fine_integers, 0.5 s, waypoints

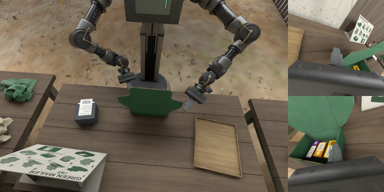R 541 -101 892, 83 37 -42, 33 -93 -16, 0. L 679 228 971, 77 -53 -35, -44 -84 31, 0. Base. Camera 1075 27 1690, -54 -4 -84, -9 100 1
54101,-10060,89226,-23889,-2842,-14742,0,67931,22768,97117,22031,-2923,13803,0,0,0,0

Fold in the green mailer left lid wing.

53946,-10037,87629,-24089,-2975,-14540,0,62997,19953,96679,22008,-2850,13726,0,-1,0,7
